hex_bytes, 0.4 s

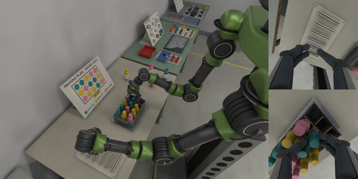R 31 898 777, 2 100 3, 91 -3 41, 31, tips 0 -24 146, 12 24 147, -12 23 146. L -165 847 379, 0 100 1, 12 0 99, 19, tips 0 19 145, 12 -17 147, -12 -18 147. Base. Camera 1018, 3 71 70, 100 -4 0

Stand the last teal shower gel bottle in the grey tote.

81A83060A7FD7FE80EBBC8007F37FF800800800800812801800800800800800800D91800800800800800800800800800800800800
